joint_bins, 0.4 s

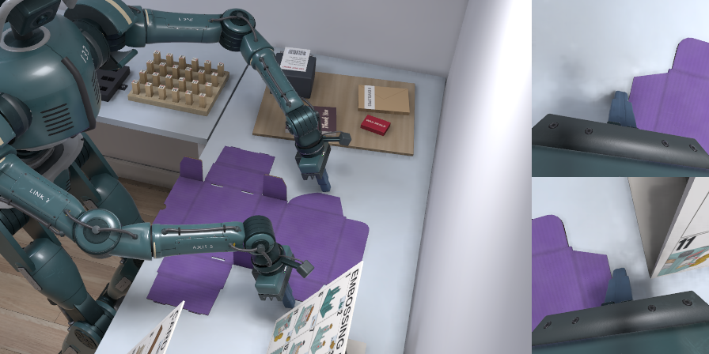R joints 68 3 -66 41 50 -69 26, 668 -65 15, 33 6 -94, 17 -99 0, 0. L joints 80 42 -100 75 70 -58 51, 608 289 15, 35 6 -94, 17 -99 0, 0. Torso joints 371. Base. Camera 942 -793 1170, -30 64 -71, 90 44 2

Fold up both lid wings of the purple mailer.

129 128 128 133 127 124 131 0 130 127 129 130 128 124 130 0 128 128 128 128
